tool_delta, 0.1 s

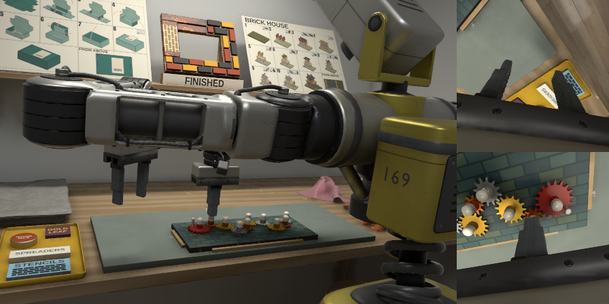R -12 330 945, 0 100 0, -91 0 -41, 0. L -182 253 780, -1 100 0, -47 0 -88, 60. Base. Camera 404, 2 18 98, 100 -9 0

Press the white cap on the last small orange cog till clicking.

R499500511501501500500 L497500503500501500500 B500500500
